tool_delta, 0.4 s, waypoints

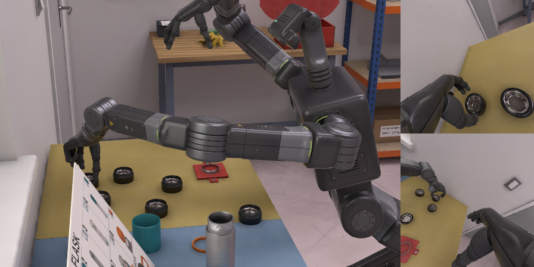R -34 448 1757, 0 100 0, -100 0 -1, 96, tips 15 -12 123, 21 106 124, 4 106 125, -13 107 122, -28 104 102. L -313 744 1553, 0 100 0, 72 0 -69, 55, tips 15 -12 125, 24 -82 125, 6 -82 125, -10 -40 66, -22 -39 60. Base. Camera 794, 0 38 93, 100 0 0

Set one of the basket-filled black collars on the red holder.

R500500500500500500500 L500501515500500500516t500508500i500492500m500491500r500500500l500500500 B500500500
